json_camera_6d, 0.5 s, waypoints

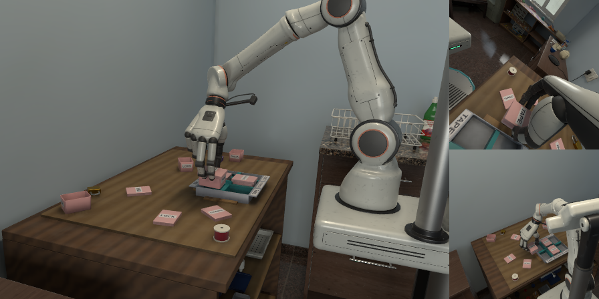R -39 61 1113, -3 94 35, -31 32 -89, 54, tips 22 27 177, 34 103 178, 9 102 178, -14 61 80, -31 59 72. Base. Camera 459, 4 -97 -25
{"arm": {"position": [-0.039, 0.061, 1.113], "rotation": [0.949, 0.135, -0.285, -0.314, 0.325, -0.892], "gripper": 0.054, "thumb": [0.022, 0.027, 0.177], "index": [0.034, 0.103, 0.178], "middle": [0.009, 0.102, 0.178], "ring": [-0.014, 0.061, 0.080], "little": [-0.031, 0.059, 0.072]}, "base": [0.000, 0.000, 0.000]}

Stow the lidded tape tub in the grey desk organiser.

{"arm": {"position": [0.042, 0.053, 1.162], "rotation": [0.956, 0.111, -0.271, -0.293, 0.367, -0.883], "gripper": 0.040, "thumb": [0.023, 0.043, 0.174], "index": [0.033, 0.094, 0.177], "middle": [0.009, 0.095, 0.176], "ring": [-0.014, 0.061, 0.079], "little": [-0.031, 0.059, 0.072]}, "base": [0.000, 0.000, 0.000]}
